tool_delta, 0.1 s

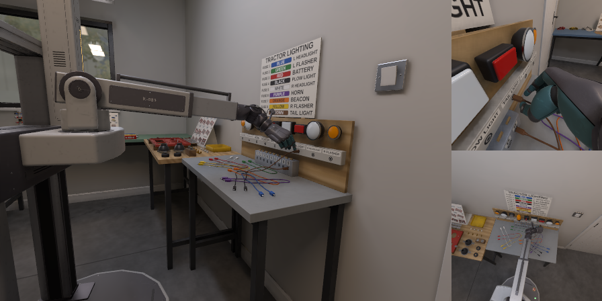R 298 151 1004, 56 78 28, 46 -1 -89, 0, tips 14 36 120, 15 68 123, 7 32 70, -7 29 64, -17 31 56. Base. Camera 1074, 0 17 99, 100 -2 0

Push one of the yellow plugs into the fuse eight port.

R487480478510501488506t501491501i500501500m500499507r499501506l499500505 B500500500
